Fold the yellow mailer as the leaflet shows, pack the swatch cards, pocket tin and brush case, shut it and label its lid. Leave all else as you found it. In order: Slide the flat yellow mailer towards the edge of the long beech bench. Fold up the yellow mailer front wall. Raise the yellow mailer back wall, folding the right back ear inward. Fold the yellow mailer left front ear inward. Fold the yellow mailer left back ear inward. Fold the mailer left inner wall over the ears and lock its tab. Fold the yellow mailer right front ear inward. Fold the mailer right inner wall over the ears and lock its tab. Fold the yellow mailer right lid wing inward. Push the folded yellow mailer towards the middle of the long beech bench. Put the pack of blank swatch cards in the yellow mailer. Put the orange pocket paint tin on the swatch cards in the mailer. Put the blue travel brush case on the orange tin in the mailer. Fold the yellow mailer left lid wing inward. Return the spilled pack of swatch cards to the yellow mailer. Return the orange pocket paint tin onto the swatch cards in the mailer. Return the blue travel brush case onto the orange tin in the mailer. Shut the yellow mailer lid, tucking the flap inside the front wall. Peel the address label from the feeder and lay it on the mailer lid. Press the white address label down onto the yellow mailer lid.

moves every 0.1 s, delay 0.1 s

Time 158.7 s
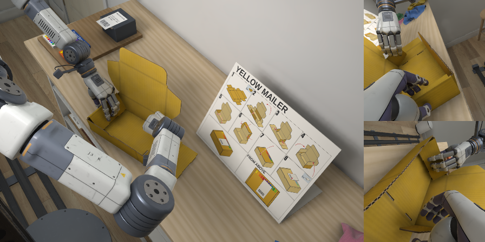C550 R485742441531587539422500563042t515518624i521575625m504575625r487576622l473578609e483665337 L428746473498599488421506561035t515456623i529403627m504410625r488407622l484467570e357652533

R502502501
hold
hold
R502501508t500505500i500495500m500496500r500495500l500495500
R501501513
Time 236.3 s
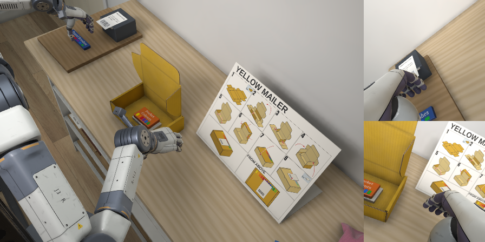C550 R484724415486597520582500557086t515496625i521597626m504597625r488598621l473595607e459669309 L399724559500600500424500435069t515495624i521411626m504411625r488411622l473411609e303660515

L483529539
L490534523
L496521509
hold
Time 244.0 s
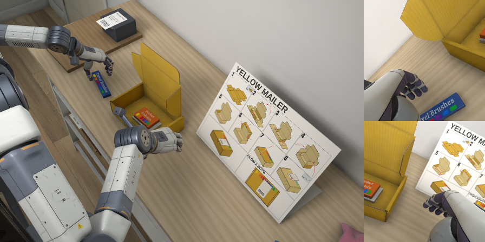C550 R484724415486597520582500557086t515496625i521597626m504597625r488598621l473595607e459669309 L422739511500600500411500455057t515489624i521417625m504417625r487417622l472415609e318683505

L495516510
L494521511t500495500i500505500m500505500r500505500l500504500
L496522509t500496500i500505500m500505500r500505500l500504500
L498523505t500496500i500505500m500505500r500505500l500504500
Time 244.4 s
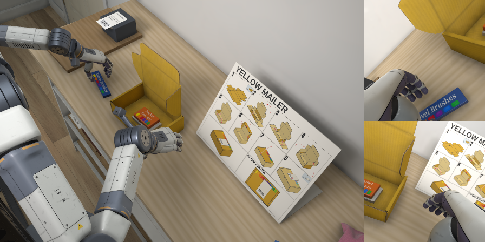C550 R484724415486597520582500557086t515496625i521597626m504597625r488598621l473595607e459669309 L421744514500600500411500455047t515484624i521422625m504422625r488422622l472420609e317682505

L499523501t500496500i500505500m500505500r500505500l500504500
L500515499t500496500i500505500m500505500r500505500l500504500
L500506500t500496500i500505500m500505500r500505500l500504500
Lt500496500i500505500m500505500r500505500l500505500
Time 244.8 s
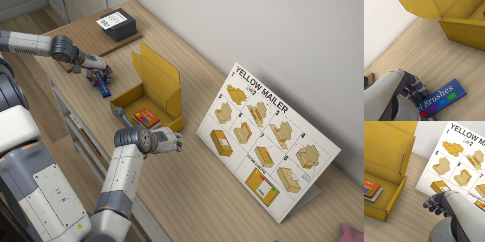C550 R484724415486597520582500557086t515496625i521597626m504597625r488598621l473595607e459669309 L420753515500600499411499455036t515479624i521428625m504428625r488428622l472424609e318685502

Lt500496500i500505500m500505500r500505500l500505500
Lt500495500i500505500m500505500r500505500l500505500
Lt500497499i500501499m500501499r500505500l500507500
Lt500490498i500504499m500501499r500501500
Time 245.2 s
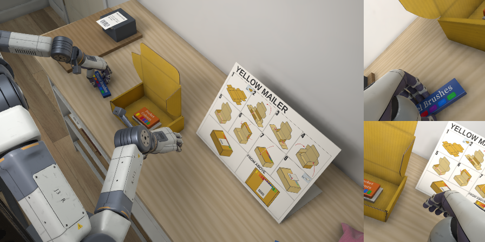C550 R484724415486597520582500557086t515496625i521597626m504597625r488598621l473595607e459669309 L420753516500600500411500455029t516477625i521433626m504433626r487434622l472430609e318685502

Lt500483496i500506498m500503499r500502499
Lt500481495i499508498m500504499r500503499
Li499510497m500505498r500503499l501502500
Lm500506498
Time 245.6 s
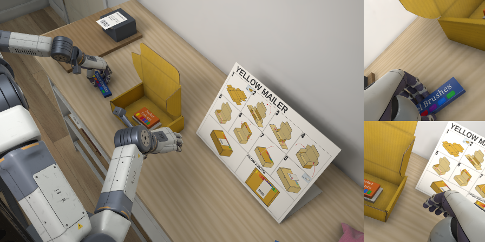C550 R484724415486597520582500557086t515496625i521597626m504597625r488598621l473595607e459669309 L420753516500600500411500455027t516475624i521433625m504433625r487435622l472436609e318685502

hold
hold
L500483500
L500465500
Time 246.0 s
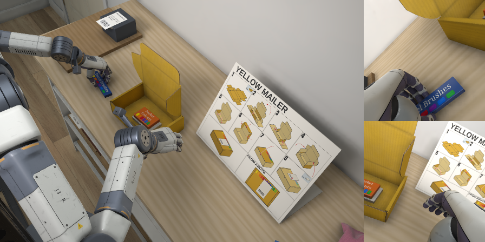C550 R484724415486597520582500557086t515496625i521597626m504597625r488598621l473595607e459669309 L420752516500600500411500455027t516475624i520433625m504434625r487435622l473437609e318685502

L500448501e494481518
L501443498500499500500e496481519
L504445488500495500500
L508454474500490500500
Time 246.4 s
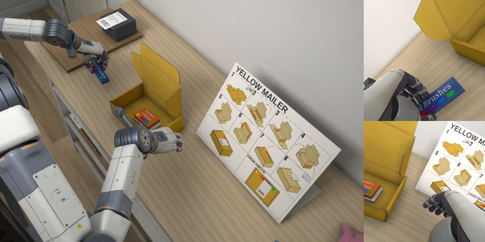C550 R484724415486597520582500557086t515496625i521597626m504597625r488598621l473595607e459668309 L420732515500600500412500453027t516475624i520433625m504434625r487435622l473437609e316679508

L514473458500485500500
L520491447500482500500
L529501443499486501500
L536504446500492501500t499483496i500510498e553533464
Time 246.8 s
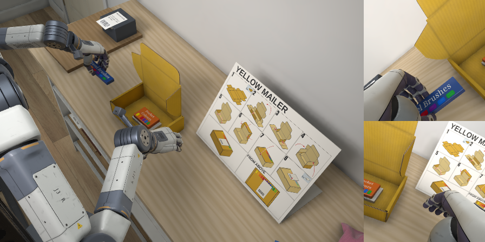C550 R484724415486597520582500557086t515496625i521597626m504597625r488598621l473595607e459669309 L427722498501600500423500436027t516475624i520433625m504434625r487435622l473437609e325689501

L541506450e552523469
L543507453500500500500e551517469
L545506457e551513470
L548505459e552508471
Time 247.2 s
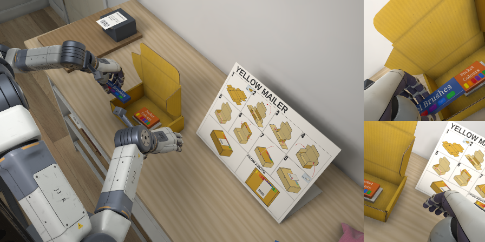C550 R484724415486597520582500557086t515496625i521597626m504597625r488598621l473595607e459668309 L444724478500600500426500433027t516475624i521434626m504434625r487435622l473437609e346700487

L551506465e551502473
L552510470e548497475
L542522481e533497481
L528533491e518498488
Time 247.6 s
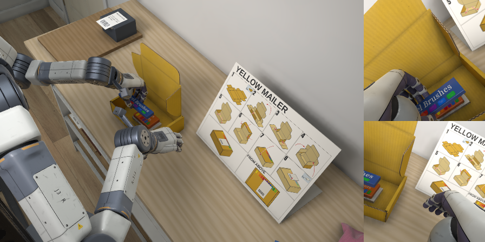C550 R484724415486597520582500557086t515496625i521597626m504597625r488598621l473595607e459669309 L465728464500600500426500433027t516475624i521434626m504434625r487435622l473437609e368701476

L514535499
L507531502
L502524502t498482495r501503499
L500518501
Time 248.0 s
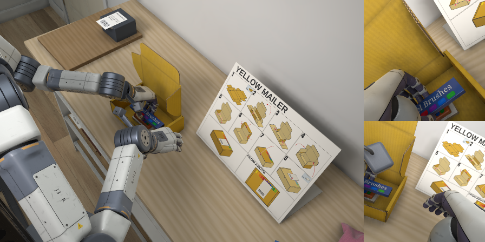C550 R484724415486597520582500557086t515496625i521597626m504597625r488598621l473595607e459669309 L471741463500600500426500433027t516475624i521434626m504434625r487435622l473437609e373701472

hold
L500503501
hold
hold
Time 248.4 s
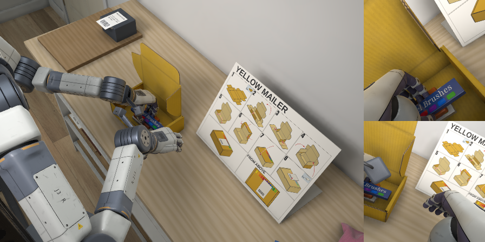C550 R484724415486597520582500557086t515496625i521597626m504597625r488598621l473595607e459669309 L471744463500600500426500433027t515475624i521434626m504434625r488435622l473437609e372701471

hold
L500501500t500491498i500505499m500502499r500501500
L500502500t501500500i500501500m500501500r500501500
Lt500502500i500498500m500498500r500498500l500498500
L499499499t500504500i500495500m500496500r500496500l500495500
